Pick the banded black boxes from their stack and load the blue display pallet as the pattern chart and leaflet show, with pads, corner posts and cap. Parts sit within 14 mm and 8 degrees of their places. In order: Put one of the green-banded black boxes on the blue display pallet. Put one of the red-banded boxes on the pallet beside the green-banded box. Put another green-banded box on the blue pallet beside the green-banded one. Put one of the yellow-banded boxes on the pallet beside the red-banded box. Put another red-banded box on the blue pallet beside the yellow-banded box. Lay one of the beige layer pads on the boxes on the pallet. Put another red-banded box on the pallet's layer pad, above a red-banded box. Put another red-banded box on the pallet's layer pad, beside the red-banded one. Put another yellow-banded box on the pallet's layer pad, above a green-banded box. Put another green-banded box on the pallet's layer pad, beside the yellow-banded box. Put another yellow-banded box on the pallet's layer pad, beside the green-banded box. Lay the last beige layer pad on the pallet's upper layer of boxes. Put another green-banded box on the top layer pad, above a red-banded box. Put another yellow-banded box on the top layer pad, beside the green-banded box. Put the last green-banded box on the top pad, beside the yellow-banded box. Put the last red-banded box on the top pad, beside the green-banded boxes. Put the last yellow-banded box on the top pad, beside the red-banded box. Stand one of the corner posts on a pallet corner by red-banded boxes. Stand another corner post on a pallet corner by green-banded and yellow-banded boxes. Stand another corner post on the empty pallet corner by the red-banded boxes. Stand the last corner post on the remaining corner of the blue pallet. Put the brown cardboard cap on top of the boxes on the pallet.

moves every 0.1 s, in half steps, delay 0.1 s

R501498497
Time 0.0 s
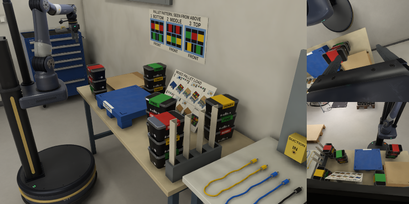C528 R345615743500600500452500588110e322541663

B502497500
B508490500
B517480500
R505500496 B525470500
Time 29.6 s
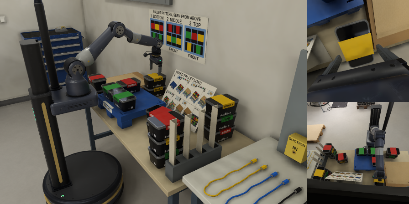C528 R501672710493599510447488584110e439580663

R499516496500504500500
R499532496500508500500
R499536498
R498528501
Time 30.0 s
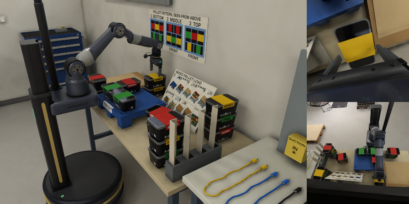C528 R501676710494599510450488586110e440581663

R495516504
R494508506497502499500
R495508504492502496500
R498514501487500493500
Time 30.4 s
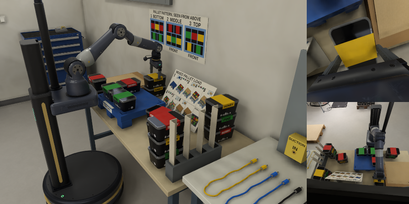C528 R501680711494599510450488586110e440583664

R498520501487498492500
R497520499489500493500
R499512498494500495500
R499506498497500499482
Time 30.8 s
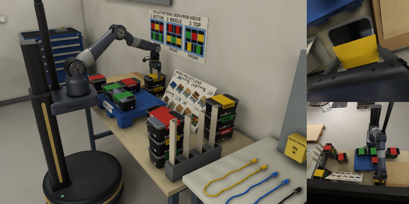C528 R501683712499600501450498587110e440585668

hold
hold
hold
R499494496
R499474496
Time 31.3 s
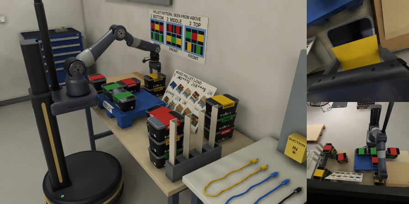C528 R501685711500600499450500587109e440586668

R496448493
R492422480
R486406461
R476400438500498500500
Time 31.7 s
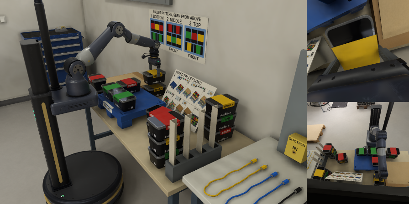C528 R499674709500600500450500587109e437580666

R469406420
R461424408500498500500
R458442398500496500500
R452462387
